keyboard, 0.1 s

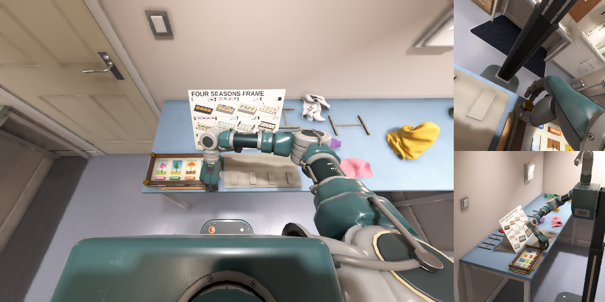R -53 666 198, 0 100 1, -11 1 -99, 29, tips 23 25 125, 24 69 125, 6 69 126, -10 40 66, -21 39 60. Base. Head 0 62. Camera 1496, 0 88 47, 100 0 0

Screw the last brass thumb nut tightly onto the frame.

> w1 q12
